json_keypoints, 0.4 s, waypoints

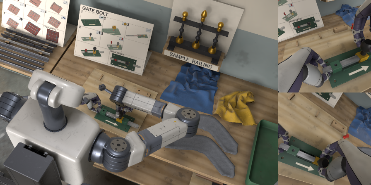R 417 -76 84, -31 5 -95, 94 -13 -32, 24, tips 15 28 124, 24 66 125, 6 68 125, -10 43 56, -22 42 51. L 418 51 35, -2 -47 -88, -100 4 0, 2, tips 15 -35 123, 16 -59 124, 7 -45 62, -10 -43 56, -22 -41 51. Base. Camera -415 -456 1565, 55 19 -82, 41 -91 6
{"right": {"points": [454.3, -82.2, 198.3, 396.3, -72.7, 91.4, 437.7, -78.6, 77.5], "thumb": [15.2, 28.3, 123.9], "index": [24.4, 66.4, 125.4], "middle": [6.1, 68.4, 125.2], "ring": [-10.0, 43.4, 55.7], "little": [-21.9, 41.8, 51.0]}, "left": {"points": [420.5, 107.7, 141.1, 407.4, 52.0, 35.0, 429.5, 51.0, 35.1], "thumb": [15.3, -35.2, 123.1], "index": [15.9, -59.3, 124.0], "middle": [6.8, -45.4, 62.4], "ring": [-10.0, -43.1, 56.0], "little": [-21.7, -41.3, 51.2]}, "base": [0.0, 0.0, 0.000]}

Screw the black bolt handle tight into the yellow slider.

{"right": {"points": [434.0, -109.7, 198.8, 411.3, -61.9, 89.9, 423.9, -88.1, 80.1], "thumb": [15.2, 30.7, 123.4], "index": [23.9, 65.4, 124.9], "middle": [6.1, 67.4, 124.7], "ring": [-10.3, 42.8, 55.6], "little": [-21.5, 41.8, 51.0]}, "left": {"points": [420.5, 108.2, 140.6, 408.5, 52.5, 34.5, 428.4, 51.7, 34.6], "thumb": [18.4, -69.9, 104.3], "index": [22.2, -27.6, 106.3], "middle": [6.7, -44.7, 63.3], "ring": [-10.1, -43.4, 55.7], "little": [-21.3, -41.3, 51.2]}, "base": [0.0, -0.2, 0.000]}
